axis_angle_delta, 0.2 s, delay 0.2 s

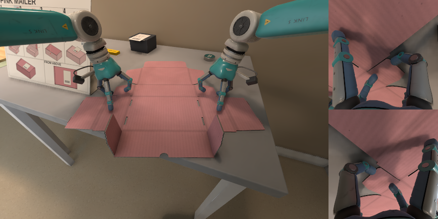R 560 -147 807, -1 24 -97, -3 97 24, 42, tips 0 -29 112, 96 0 109, 0 27 111, -96 0 109. L 547 184 806, 0 -22 -98, -4 97 -22, 42, tips 0 29 112, 94 0 111, 0 -27 111, -94 0 111. Base. Head 2 44. Camera 158 4 1099, 72 3 -69, 4 -100 0

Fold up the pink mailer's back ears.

right position: -0.1 0.7 1.8; rotation: 0.95 0.30 0.00 0.7; gripper: 2.9; thumb: 0.0 0.3 0.1; index: 0.1 0.0 0.0; middle: 0.0 0.0 0.0; ring: -0.1 0.0 0.0
left position: 0.0 -0.7 1.9; rotation: -0.94 0.14 -0.32 0.5; gripper: 2.9; thumb: 0.0 -0.3 0.1; index: 0.3 0.0 -0.3; middle: 0.0 0.0 0.0; ring: -0.3 0.0 -0.3
base: 0.0 0.0 0.0
